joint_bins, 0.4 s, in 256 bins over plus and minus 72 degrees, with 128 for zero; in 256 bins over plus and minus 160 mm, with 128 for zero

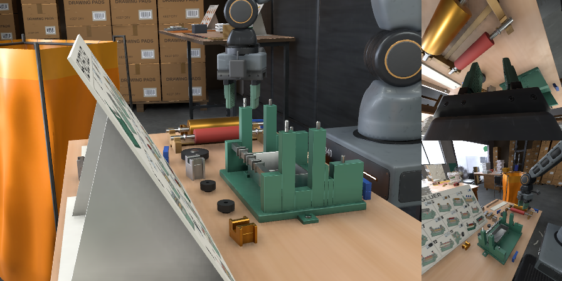R joints 18 3 132 1 45 102, 364 -93 103, 0 2 -100, -86 50 1, 42. Torso joints 428. Base. Camera 675 927 297, -22 -94 -25, -97 23 -3

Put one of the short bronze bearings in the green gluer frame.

147 154 99 128 133 160 113 128 128 128 128
